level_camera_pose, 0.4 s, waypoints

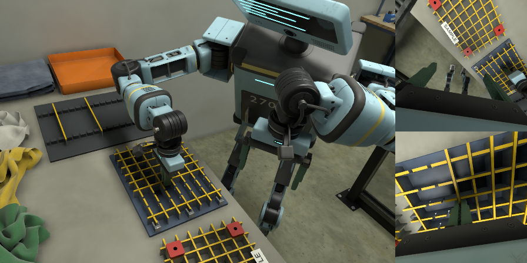R -24 692 642, -1 100 0, -50 0 86, 3. L 207 473 483, 0 100 0, -91 0 42, 110. Base. Camera 730, 6 61 79, 99 -10 0
R494673411499600500450500586003 L552618371500600500409500542110 B500500500

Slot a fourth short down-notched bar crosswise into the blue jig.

R494673411499600498450501586016
